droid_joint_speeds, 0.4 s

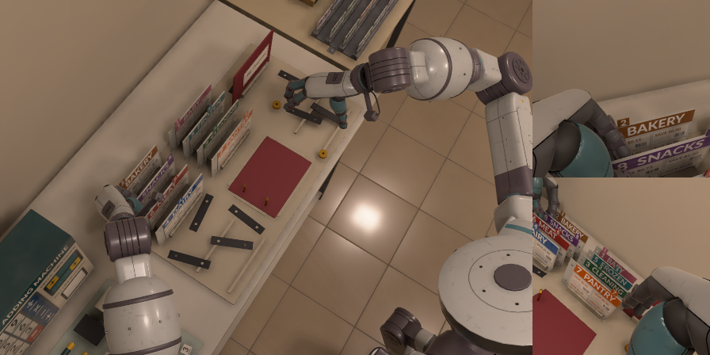R joints 124 56 -59 118 77 -88 41, 693 -192 227, 1 1 -100, 95 32 1, 119, tips 21 -14 152, 30 130 154, 6 130 154. L joints 116 53 -66 92 76 -65 55, 890 247 113, 0 -46 -89, -99 -15 8, 14, tips 21 -40 153, 30 -76 155, 6 -75 154. Torso joints 282. Base. Camera 413 494 1386, 20 -37 -91, -76 -64 9

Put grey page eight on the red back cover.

[-0.08, -0.21, 0.03, 0.22, -0.38, 0.22, 0.26, 0.00, 0.000, 0.000, 0.000, 0.000, 0.000, 0.000, 0.000, 0.000, 0.000, 0.00, 0.00, 0.00, 0.01, 0.00, 0.00, 0.01, 1.00, 0.000, -0.015, 0.000, 0.000, 0.020, 0.000, 0.002, 0.016, 0.000, 0.000, 0.000, 0.000, 0.000]
